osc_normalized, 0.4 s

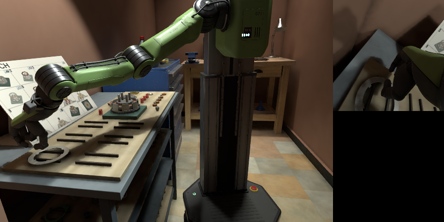R 402 -733 856, -6 -5 -100, -32 -94 7, 12, tips 17 28 106, 17 66 107, 7 43 74, -10 40 66. Base. Camera 951 -384 1121, -95 5 -31, 7 100 -5

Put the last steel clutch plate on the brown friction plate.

[-0.040, 0.015, 0.018, -0.009, -0.012, -0.110, 0.76, 0.000, 0.000, 0.000, 0.000, 0.000, 0.000, 0.000, 0.000, 0.000, 0.000, 0.000, 0.000, 0.000, 0.000, 0.000]
